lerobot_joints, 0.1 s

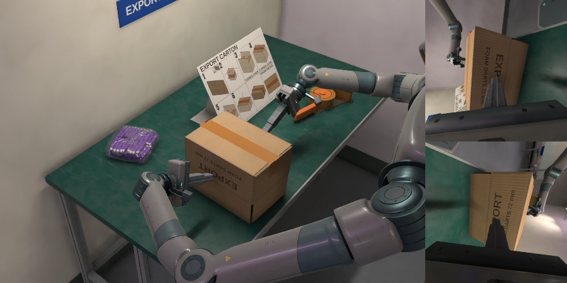R joints 20 57 -25 102 -68 59 -155, 564 -260 163, 23 85 -47, 12 46 88, 0. L joints 60 32 -69 75 125 -67 -154, 628 29 162, -22 -85 -47, -17 51 -85, 0. Torso joints 743. Base. Camera 99 956 1204, 37 -67 -64, -88 -48 0
{"right_j1.pos": 20.2, "right_j2.pos": 56.7, "right_j3.pos": -25.5, "right_j4.pos": 102.0, "right_j5.pos": -67.9, "right_j6.pos": 59.1, "right_j7.pos": -154.9, "right_grip.pos": 0, "left_j1.pos": 59.6, "left_j2.pos": 31.9, "left_j3.pos": -69.0, "left_j4.pos": 75.2, "left_j5.pos": 125.3, "left_j6.pos": -67.0, "left_j7.pos": -153.9, "left_grip.pos": 0, "t1.pos": 743.3, "forward.pos": 0.0, "left.pos": 0.0, "turn_left.pos": 0.0}

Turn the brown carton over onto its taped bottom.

{"right_j1.pos": 23.1, "right_j2.pos": 53.8, "right_j3.pos": -28.5, "right_j4.pos": 103.6, "right_j5.pos": -72.3, "right_j6.pos": 57.4, "right_j7.pos": -150.0, "right_grip.pos": 0, "left_j1.pos": 60.3, "left_j2.pos": 29.8, "left_j3.pos": -70.9, "left_j4.pos": 77.0, "left_j5.pos": 124.4, "left_j6.pos": -63.4, "left_j7.pos": -151.4, "left_grip.pos": 0, "t1.pos": 743.0, "forward.pos": 0.0, "left.pos": 0.0, "turn_left.pos": 0.0}
